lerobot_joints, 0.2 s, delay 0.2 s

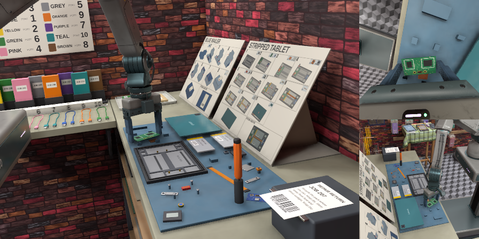R joints -17 53 23 103 -37 32 -51, 477 292 21, 0 0 -100, 91 42 0, 88. Torso joints 571. Base. Camera 406 -747 359, 17 95 -28, 98 -19 -8
{"j1.pos": -17.3, "j2.pos": 52.6, "j3.pos": 23.5, "j4.pos": 103.0, "j5.pos": -36.5, "j6.pos": 32.0, "j7.pos": -50.6, "grip.pos": 80, "t1.pos": 570.9, "forward.pos": 0.0, "left.pos": 0.0, "turn_left.pos": 0.0}

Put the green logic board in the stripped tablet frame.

{"j1.pos": -16.7, "j2.pos": 52.0, "j3.pos": 23.8, "j4.pos": 103.4, "j5.pos": -36.3, "j6.pos": 32.3, "j7.pos": -51.1, "grip.pos": 80, "t1.pos": 570.9, "forward.pos": 0.0, "left.pos": 0.0, "turn_left.pos": 0.0}
